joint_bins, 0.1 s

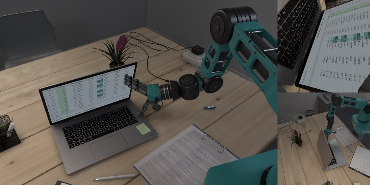R joints 1 71 106 -72 -16 -82, 519 276 108, 30 91 -28, 8 27 96, 106, tips 0 -86 104, 19 93 101, 0 93 101, -19 93 101. Camera -127 442 676, 74 -23 -63, -29 -96 1

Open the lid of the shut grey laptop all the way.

129 132 121 123 131 120 255 128 128 128 128 128 128 128 128 128 128 128 128
